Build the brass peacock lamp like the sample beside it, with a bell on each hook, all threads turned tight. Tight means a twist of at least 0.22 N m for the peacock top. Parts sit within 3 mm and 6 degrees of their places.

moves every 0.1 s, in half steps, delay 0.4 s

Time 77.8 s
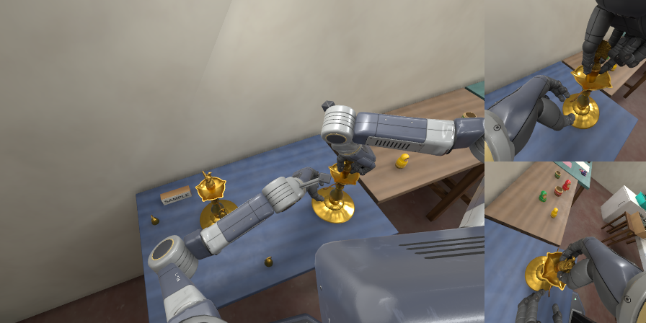C551 R566655367485599506598514516018t515531624i524565625m506563625r490543556l478542551e618595334 L547672359558581498496500400035t515479624i524428625m506428625r490460566l479461560e448654302

R500500500500410500500t500494500i500506500m500505500r500499502l500499501e556526467 L502500489
R499498498500396500500t500494500i500504500m501505500r500498506l501497503 L501498491500498500500
R499498498500392500500t500497500i500501500m501502500r500499504l500498505 L502498493
R497498499500392500500r500499503
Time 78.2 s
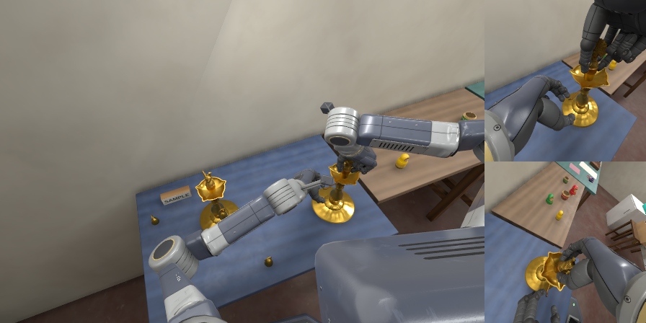C551 R566655368484599503592514536024t515528624i523567625m506566625r490543556l478542551e623597332 L548672358557582498496500400035t515479624i524428625m506428625r490460566l479461560e448655303

R497500499500392500500r500499505l500500502
R497500499500394500500l501500502
R497498499500398500500r500500504
R497498499500400500500l500500502e515544482
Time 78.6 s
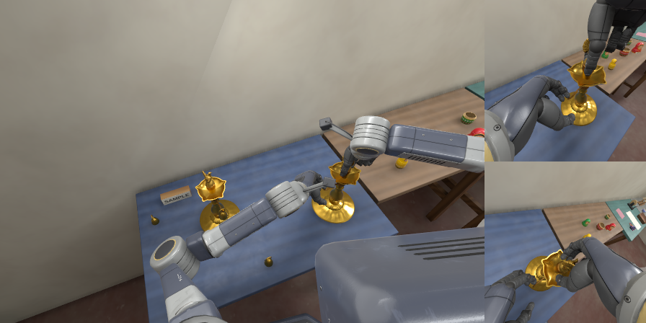C551 R566655368488599489532514594034t515522624i523571625m507571625r490541560l478539555e638603321 L549672356557582498497500400036t515479624i524428625m506428625r490460566l479461560e449655303

R497500499500400500500r500500501l500500502
R495500498501398502500e489538512
R495500498500394500500l500500502
R497500497502392499500 L497500499
